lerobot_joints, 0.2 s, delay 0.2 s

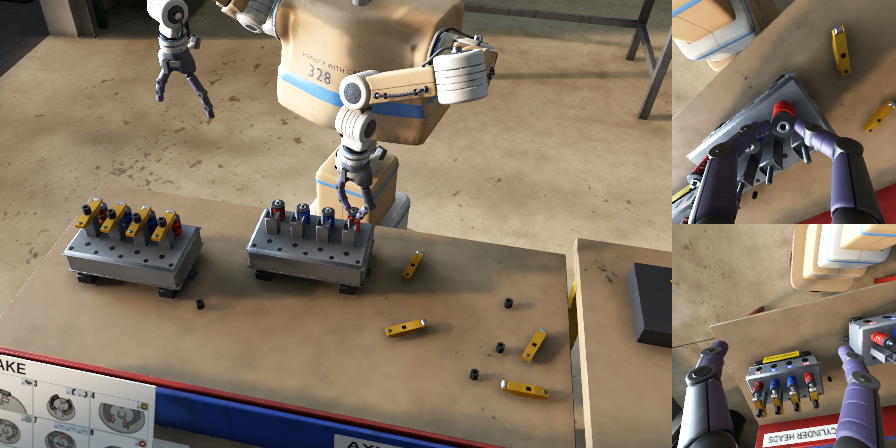R joints 143 43 -116 118 -83 37 69, 325 -307 298, 0 0 -100, 0 100 0, 126, tips 0 -74 146, 0 74 147. L joints 117 16 -113 118 -65 15 81, 327 146 158, 0 0 -100, 33 94 0, 24, tips 0 20 146, 0 -21 146. Torso joints 505. Base. Camera 1321 622 1142, -65 -34 -68, -47 88 1
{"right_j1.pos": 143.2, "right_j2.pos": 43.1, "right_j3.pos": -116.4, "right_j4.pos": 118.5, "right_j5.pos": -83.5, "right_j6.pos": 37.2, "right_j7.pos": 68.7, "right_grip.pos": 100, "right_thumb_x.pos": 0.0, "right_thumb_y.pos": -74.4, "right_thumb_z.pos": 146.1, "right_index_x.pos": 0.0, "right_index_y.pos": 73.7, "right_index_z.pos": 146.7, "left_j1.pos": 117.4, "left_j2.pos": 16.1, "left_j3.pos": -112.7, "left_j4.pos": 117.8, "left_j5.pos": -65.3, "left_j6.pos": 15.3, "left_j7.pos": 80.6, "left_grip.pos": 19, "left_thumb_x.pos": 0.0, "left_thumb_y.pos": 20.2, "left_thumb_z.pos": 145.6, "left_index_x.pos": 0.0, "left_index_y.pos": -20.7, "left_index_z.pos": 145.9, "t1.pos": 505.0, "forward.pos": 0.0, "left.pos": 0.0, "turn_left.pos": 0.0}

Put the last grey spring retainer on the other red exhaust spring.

{"right_j1.pos": 143.2, "right_j2.pos": 43.1, "right_j3.pos": -116.4, "right_j4.pos": 118.5, "right_j5.pos": -83.5, "right_j6.pos": 37.2, "right_j7.pos": 68.7, "right_grip.pos": 100, "right_thumb_x.pos": 0.0, "right_thumb_y.pos": -74.4, "right_thumb_z.pos": 146.1, "right_index_x.pos": 0.0, "right_index_y.pos": 73.6, "right_index_z.pos": 146.8, "left_j1.pos": 115.9, "left_j2.pos": 16.0, "left_j3.pos": -113.4, "left_j4.pos": 117.8, "left_j5.pos": -64.9, "left_j6.pos": 13.4, "left_j7.pos": 80.5, "left_grip.pos": 8, "left_thumb_x.pos": 0.0, "left_thumb_y.pos": 5.9, "left_thumb_z.pos": 140.7, "left_index_x.pos": 0.0, "left_index_y.pos": -0.3, "left_index_z.pos": 138.3, "t1.pos": 505.0, "forward.pos": 0.0, "left.pos": 0.1, "turn_left.pos": 0.0}
